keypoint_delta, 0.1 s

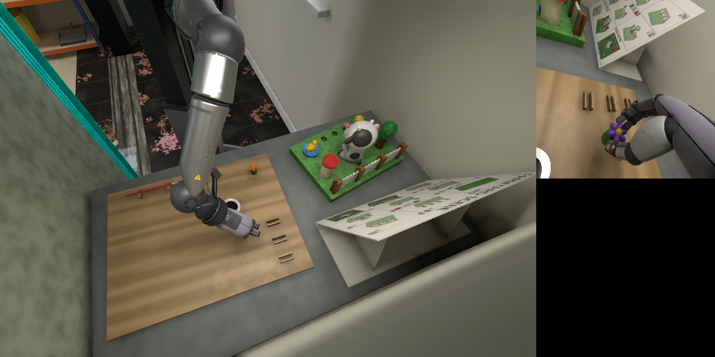R -54 620 242, 7 99 16, 92 0 -40, 24, tips 13 20 104, 20 57 105, 5 57 105, -8 36 47. Base. Camera 702, 1 84 54, 100 -1 0

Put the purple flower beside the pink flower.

R501495507514500495487500506t501511497i499494499m500495498r500500500 B500500500
